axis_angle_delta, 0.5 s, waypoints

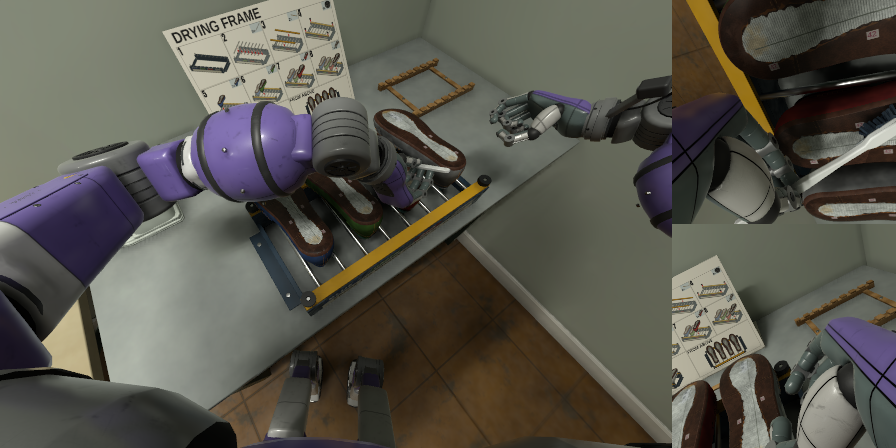R 544 -262 192, -13 81 -57, 99 12 -5, 13, tips 17 27 107, 17 67 108, 6 44 74, -10 40 66. L 443 -111 180, 72 -64 -27, 48 18 86, 0, tips 15 -38 124, 20 -52 125, 5 -53 125, -14 -53 122. Base. Head 6 63. Camera 131 6 537, 45 5 -89, 10 -100 0

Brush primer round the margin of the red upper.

right position: 0.0 0.0 0.0; thumb: 0.0 0.0 0.0; index: 0.0 0.0 0.0; middle: 0.0 0.0 0.0; ring: 0.0 0.0 0.0
left position: -1.4 -1.2 3.8; rotation: -0.22 0.22 -0.95 1.9; thumb: 0.4 -3.5 -1.9; index: -0.1 2.3 -1.3; middle: -0.1 0.7 -0.3; ring: 0.1 0.6 -0.3
base: 0.0 0.0 0.0
head: 0.0 -0.1
